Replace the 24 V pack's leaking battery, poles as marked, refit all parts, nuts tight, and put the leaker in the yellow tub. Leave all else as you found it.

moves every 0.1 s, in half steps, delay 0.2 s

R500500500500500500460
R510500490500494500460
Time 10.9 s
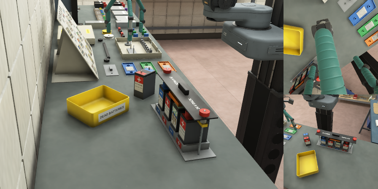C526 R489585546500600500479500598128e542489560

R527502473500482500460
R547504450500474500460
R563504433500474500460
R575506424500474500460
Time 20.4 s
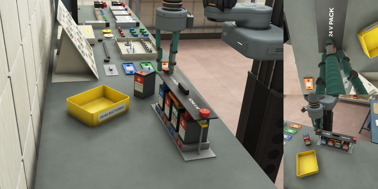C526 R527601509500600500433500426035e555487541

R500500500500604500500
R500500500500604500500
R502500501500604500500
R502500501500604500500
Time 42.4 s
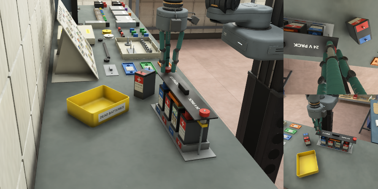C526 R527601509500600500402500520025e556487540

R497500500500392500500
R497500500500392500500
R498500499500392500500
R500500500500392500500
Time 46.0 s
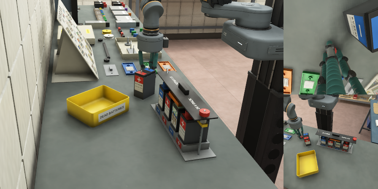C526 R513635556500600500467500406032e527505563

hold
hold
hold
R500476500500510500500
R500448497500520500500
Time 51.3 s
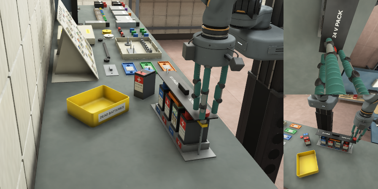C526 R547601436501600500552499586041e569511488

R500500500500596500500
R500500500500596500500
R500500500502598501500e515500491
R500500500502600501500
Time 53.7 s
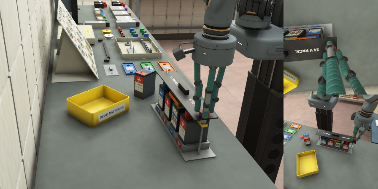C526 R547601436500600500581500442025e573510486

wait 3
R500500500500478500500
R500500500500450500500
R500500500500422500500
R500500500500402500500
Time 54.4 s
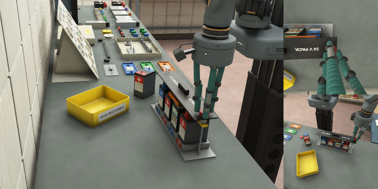C526 R547601436500600500591500457025e573510486

R500500500500394500500
R500500500500392500500
R500500500500390500500
R500500500500392500500
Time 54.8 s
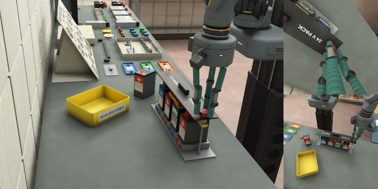C526 R547601436500600500594500534025e571510487

R500500503500390500500
R500500503500390500500
R500500503501392498500
R500500503501392498500
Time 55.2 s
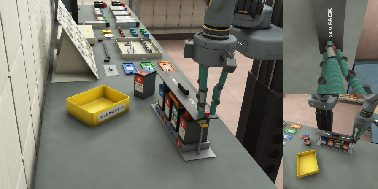C526 R547601436500600500539500592025e570510488

R499500502500390500500
R499500502500390500500
R499500502501390498500
R498500503501390498500
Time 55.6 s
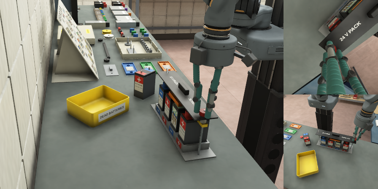C526 R547601436500600500458500591025e568511489

R498500503500392500500
R498500503500390500500
R498500503501390498500
R496500502501392498500
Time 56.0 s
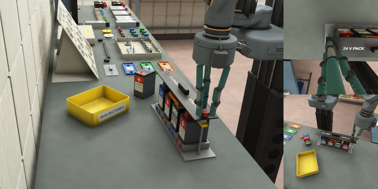C526 R547601436500600500405500530025e567511490

R496502502500392500500
R497502500500390500500
R497502500500390500500
R497502500500390500500
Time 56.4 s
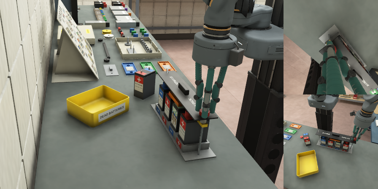C526 R547601436500600500413500450025e566512490

R497502500500390500500
R497502500500392500500
R497502500500392500500
R497502500500394500500
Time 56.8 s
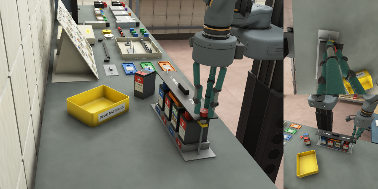C526 R547601436500600500479500402025e566513490

R497502500500414500500
R498502499500438500500
R498502499500466500500
hold
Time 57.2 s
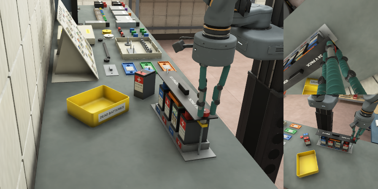C526 R547601436500600500542500409025e565514491

hold
R498502499500524500510
R498502499500550500500
R498502499500578500500
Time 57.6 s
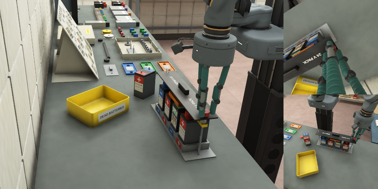C526 R547601437500600500541500409026e565514491

R501500498500598500500
R503498500500606500500
R502500501500606500500
R500500500500606500500
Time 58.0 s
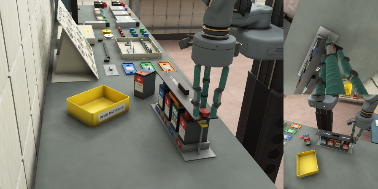C526 R547601436500600500474500404035e566513490

R498500499500608500500
R500500500500608500500
R502500501500608500500
R500500500500608500500
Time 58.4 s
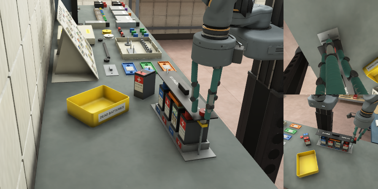C526 R547601436500600500412500453035e566513490

R500500500500608500500
R500500500500606500500
R500500500502606501500
R500500500502608501500
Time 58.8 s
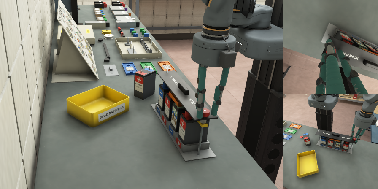C526 R547601436500600500405500532035e567512490

R501500498500606500500
R500500500499608502500
R500500500500608500500
R500500500500606500500
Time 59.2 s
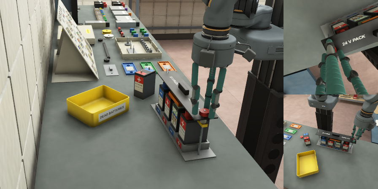C526 R547601436500600500459500591035e568511489

R500500500500608500500
R500500500500608500500
R500500500502608501500
R500500500502608501500
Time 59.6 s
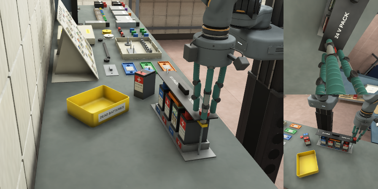C526 R547601436501600500538500592035e569511488

R501500498500608500500
R500500500500608500500
R499500502502606501500
R500500500502606501500
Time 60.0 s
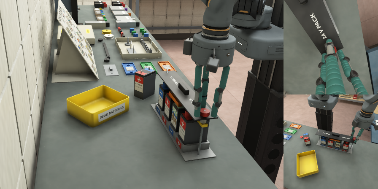C526 R547601436501600500594499534035e570510488

R501500498500604503500
R500500500499586502500
R500498500500558500484
R499500502500508500500
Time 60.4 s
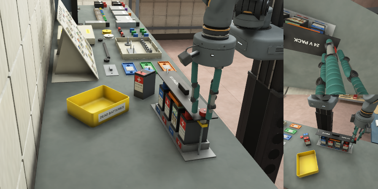C526 R547601436500600500592500462035e572510487

R499502502500462500500
R500500500500426500500
R500500500500400500500
R500500500500390500500
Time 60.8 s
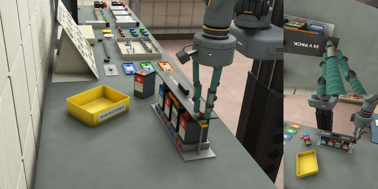C526 R547601436500600500598500481026e571510487

R500500500500390500493
R500500500500390500500
R499500502500392500500
R499500502500390500500
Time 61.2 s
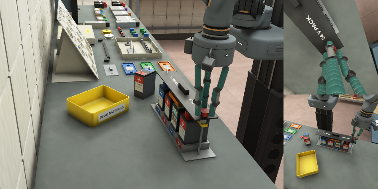C526 R547601436500600500580500560025e570510488

R499500502500390500500
R499500502500390500500
R499500502500392500500
R499500502500390500500
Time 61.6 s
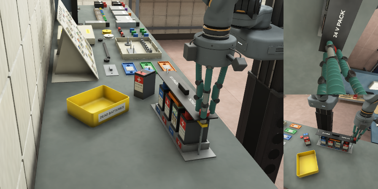C526 R547601436500600500509500600025e568511489

R499500502500388500500
R499500502500390500500
R499500502500392500500
R498500503500390500500
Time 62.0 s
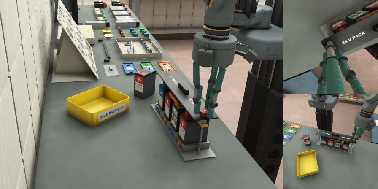C526 R547601436500600500433500574025e567511489

R498500503500390500500
R498500503500390500500
R497500500500392500500
R497500500500392500500
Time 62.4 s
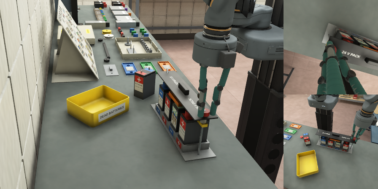C526 R547601436500600500400500499025e567512490

R497500500500390500500
R497500500500390500500
R497500500500390500500
R497500500500390500500
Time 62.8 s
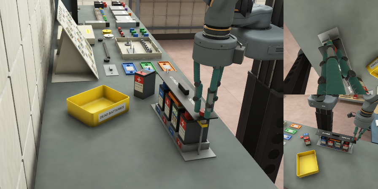C526 R547601436500600500433500426025e566513491

R497500500500390500500
R497500500500388500500
R497500500500394500500
R498500499500414500500
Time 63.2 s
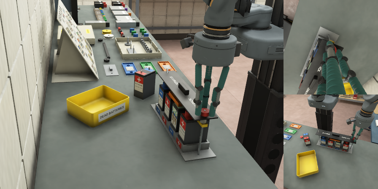C526 R547601436500600500511500401025e565513491

R498500499500438500500
R498500499500466500500
hold
hold
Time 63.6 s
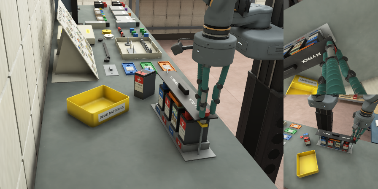C526 R547601436500600500556500417025e565514491

R498502499500524500510
R498502499500550500500
R498500499500578500500
R501500498500600500500
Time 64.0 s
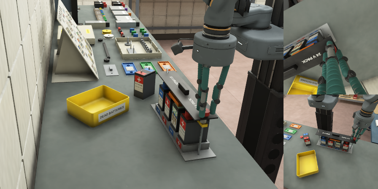C526 R547601437500600500541500409030e565514491

R503500500501610498500
R502500501500610500500
R499500502500610500500
R500500500500610500500
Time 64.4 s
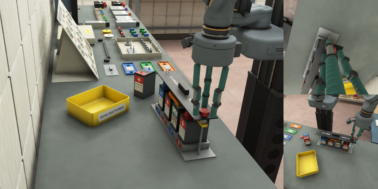C526 R547601436500600500464500407035e566513491

R501500498500610500500
R500500500500610500500
R500500500500610500500
R500500500500608500500
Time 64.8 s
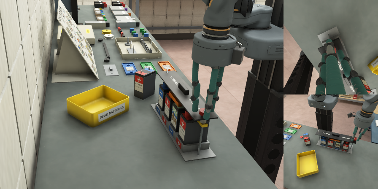C526 R547601436500600500407500464035e566512490

R500500500500608500500
R500500500500610500500
R500500500500610500500
R500500500500608500500
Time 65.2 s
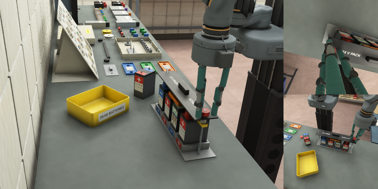C526 R547601436500600500411500545035e567512490

R500500500500610500500
R500500500500610500500
R503500500500608500500
R500500500502610501500
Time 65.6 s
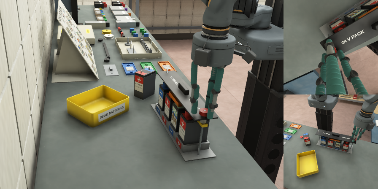C526 R547601436500600500473500596035e568511489

R500500500502612501500
R500500500500610500500
R500500500500608500500
R500500500500610500500
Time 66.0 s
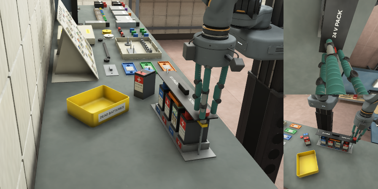C526 R547601436500600500554500584035e569511488

R500500500502610501500
R500500500502610501500
R500500500500610503500
R500500500499606502500
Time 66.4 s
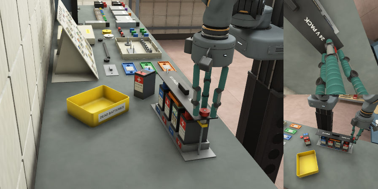C526 R547601436500600500599500517035e570510487

R500498500500588500500
R500500500501558498484
R500502500500508500500
R500500500500462500500
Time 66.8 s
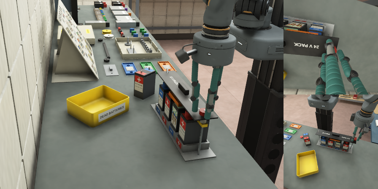C526 R547601436500600500589500455033e571510487

R500498500500424500500
R500498500500400500500
R500498500500394500500
R500498500500392500493
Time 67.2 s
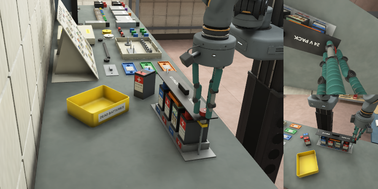C526 R547601436500600500600500503025e571510487

R500498500498390499504
R500498500498390499500
R500498500498390499500
R499498502498390499500
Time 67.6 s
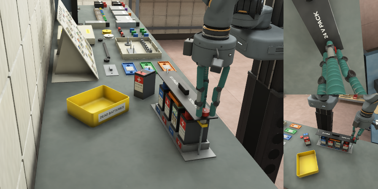C526 R547601436500600500565500576025e569511488

R499500502498390499500
R499500502498392499500
R499500502498390499500
R499500502501390498500
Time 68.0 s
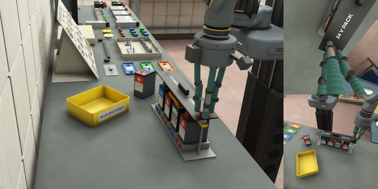C526 R547601436500600500488500599025e568511489

R499500502501390498500
R499500502500392500500
R499500502500388500500
R499500502501390498500
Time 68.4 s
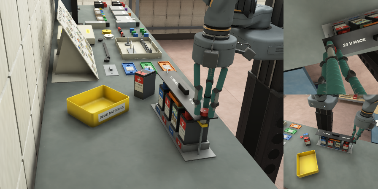C526 R547601436500600500418500558025e567512490

R499500502501390498500
R499500502500392500500
R499500502500388500500
R499500502500390500500
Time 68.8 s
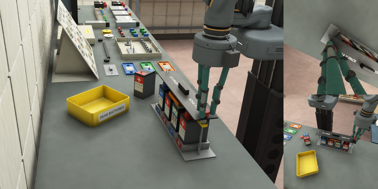C526 R547601436500600500402500478025e566512490

R499500502500392500500
R497500500500390500500
R497500500500390500500
R497500500500390500500
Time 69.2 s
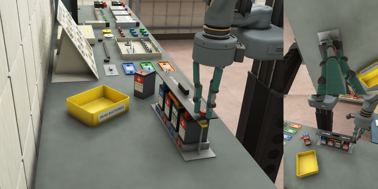C526 R547601436500600500451500413025e566513491

R497500500500390500500
R497500500500394500500
R497500500500414500500
R497500500500436500500
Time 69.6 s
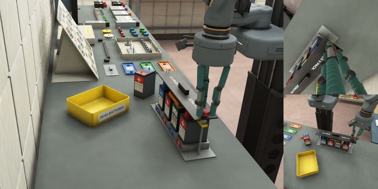C526 R547601436500600500530500405025e565514491

R497500500500466500500
hold
hold
R497500500500524500510
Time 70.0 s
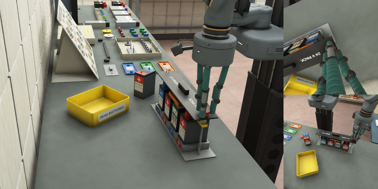C526 R547601436500600500557500418025e565514491

R497500500500552500500
R498500499500580500500
R502500497500598500500
R503502500500608500500
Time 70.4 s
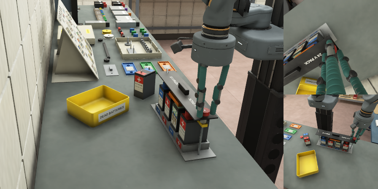C526 R546601437500600500526500403035e565514491

R502500501500610500500
R500500500500610500500
R500500500500610500500
R500500500500610500500
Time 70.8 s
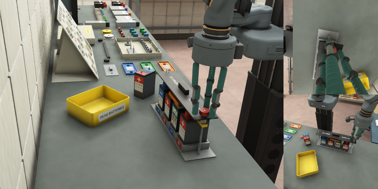C526 R547601436500600500446500416035e566513491

R500500500500610500500
R500500500500608500500
R500500500500608500500
R500500500500610500500
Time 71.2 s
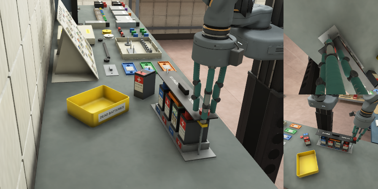C526 R547601436500600500401500483035e566512490

R500500500500610500500
R500500500500608500500
R500500500500610500500
R500500500500610500500
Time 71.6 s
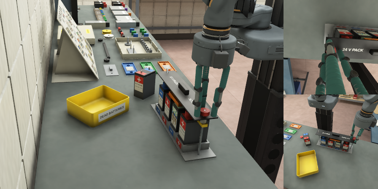C526 R547601436500600500422500562035e567512489

R500500500500610500500
R500500500500608500500
R501500498500610500500
R500500500500608500500
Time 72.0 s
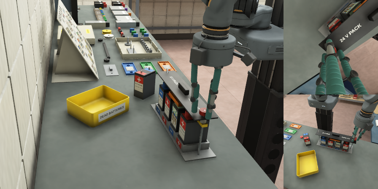C526 R547601436500600500494500600035e568511489

R500500500502608501500
R500500500502612501500
R501500498500610500500
R500500500499608502500
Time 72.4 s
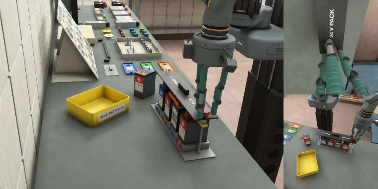C526 R547601436500600500570499571035e569511488

R499500502502608501500
R500498500500610500500
R501500498500608500500
R500500500502586501500
